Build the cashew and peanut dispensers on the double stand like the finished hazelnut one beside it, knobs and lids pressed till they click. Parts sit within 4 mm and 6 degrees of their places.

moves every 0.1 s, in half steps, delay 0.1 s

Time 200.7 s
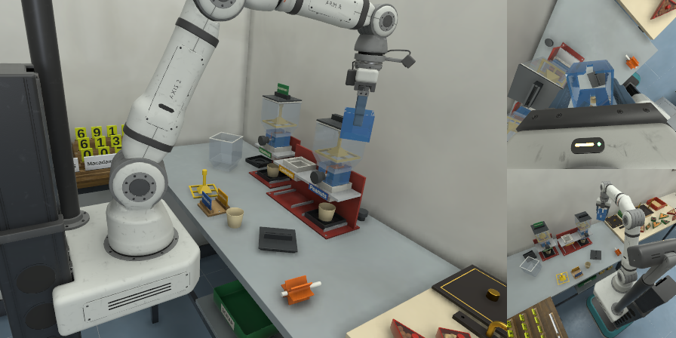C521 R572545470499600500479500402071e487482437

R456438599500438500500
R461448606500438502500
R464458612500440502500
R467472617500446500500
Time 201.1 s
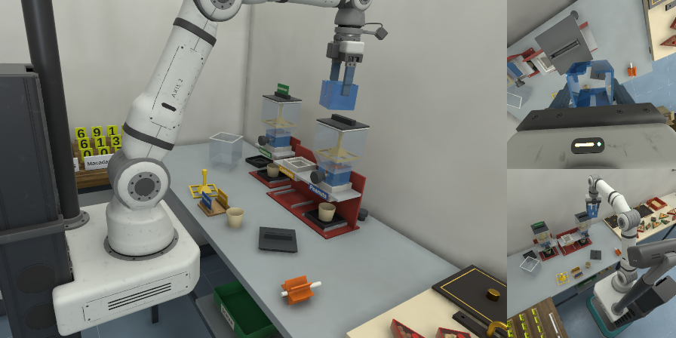C521 R563532492499600499525500403071e484483443

R469486619500454500500
R473508618502470500500
R479532615502486500500
R481560605
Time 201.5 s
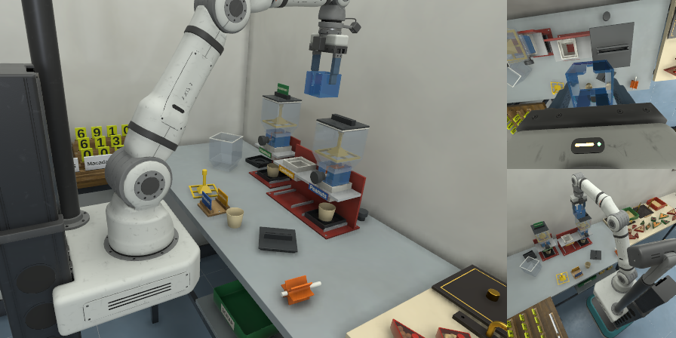C521 R557531517500600499552500415071e488488456

R485580592
R490596573502500502500
R491608556
R495616541500500500500
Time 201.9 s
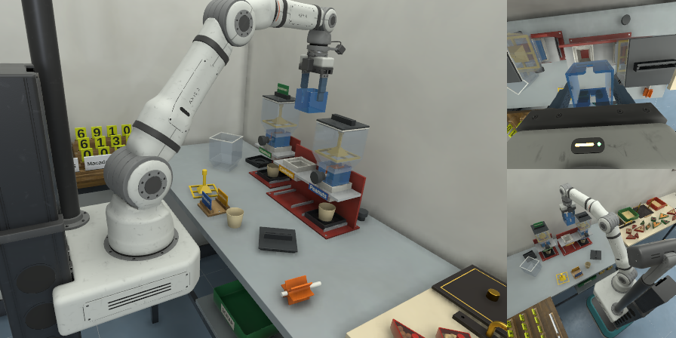C521 R554550536499600500553500415071e491495467

R497618531
R497614521
R498606512
R499594506
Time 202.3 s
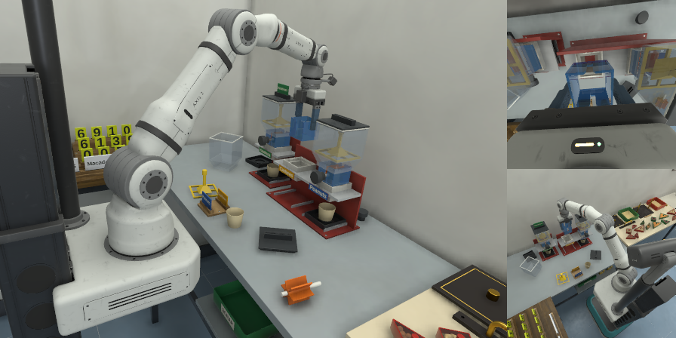C521 R553575542499600499553500415071e493499473

R498582502
R500560502
R500536500
R500516500
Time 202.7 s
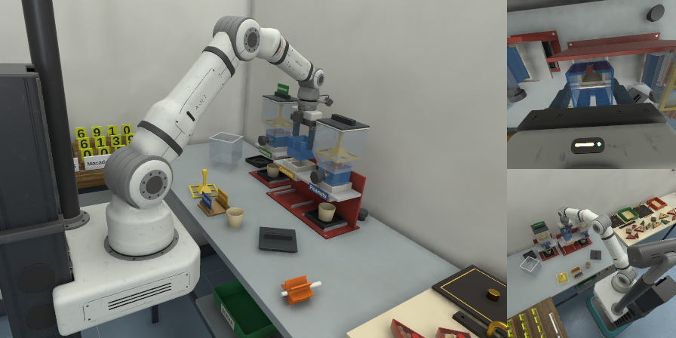C521 R553591543499600499553500415071e495503476

hold
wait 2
R500498498
R500504498
R500512498
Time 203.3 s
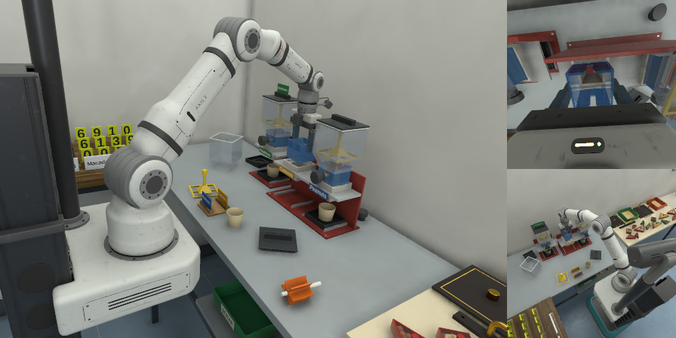C521 R553592543499600499553500415071e496504477

R500518500
R500520500
R500518498
R500516498
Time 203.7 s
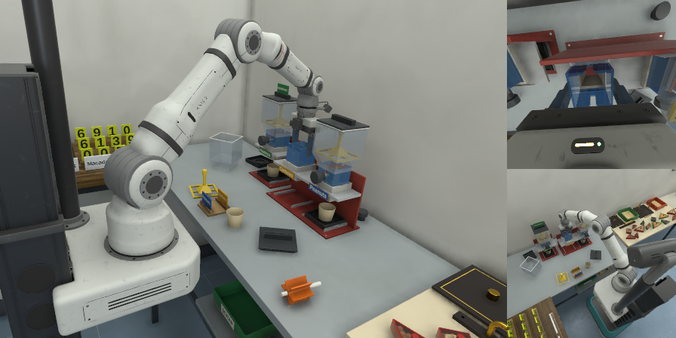C521 R553596543499600499553500415071e496504478

R500510500
R500504500
hold
hold
R500500500500500500513
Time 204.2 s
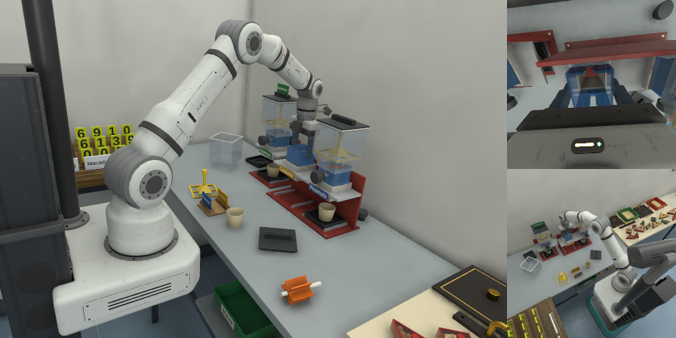C521 R553598543499600499553500415071e497505478

hold
hold
hold
hold
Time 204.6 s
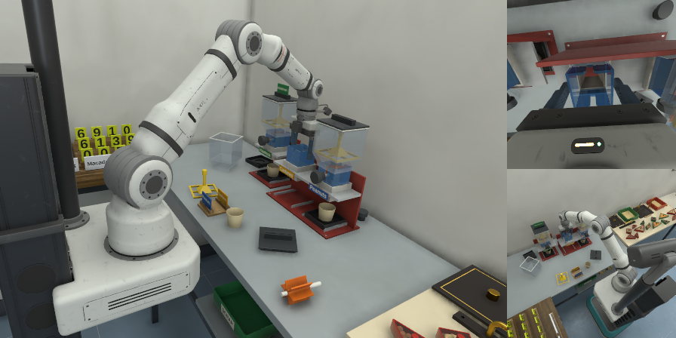C521 R553598543499600499553500415084e497505478

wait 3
R498482500
R498460498
R497432494500504500500
R496414487500510500460
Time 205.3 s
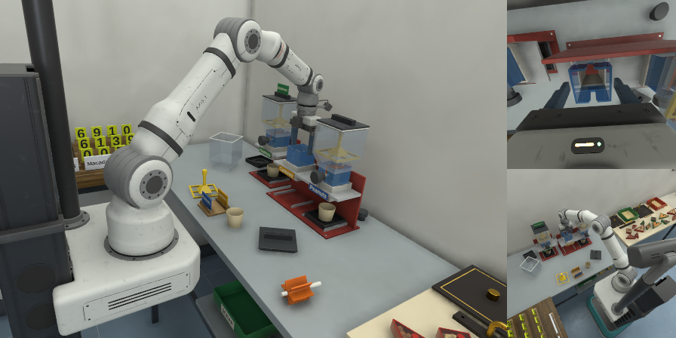C521 R552593542499600499553500415084e496504477

R486410466500524500460
R474418440500540500460
R464440419500556500460
R462466407500568500467
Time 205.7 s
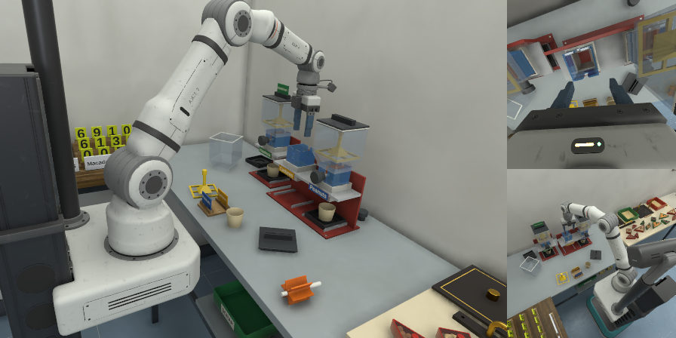C521 R549574533500600500532500405063e490495468

R463488403500574500500
R465502402500574500500
R469510402498574502500
R471516401498574502500
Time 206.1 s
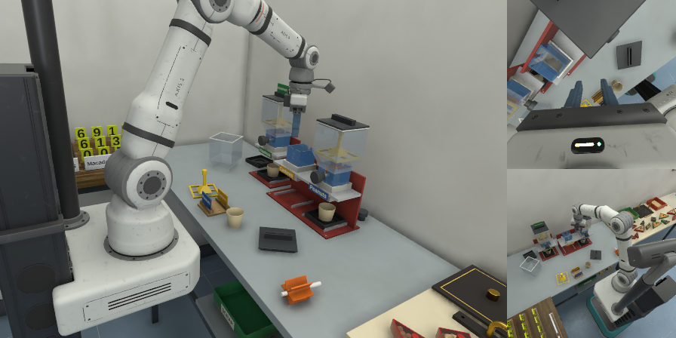C521 R541573512500600500477500403034e479483453

R475522403500574500500
R477526402500574500500
R482530404498574500500
R486534405498572500500
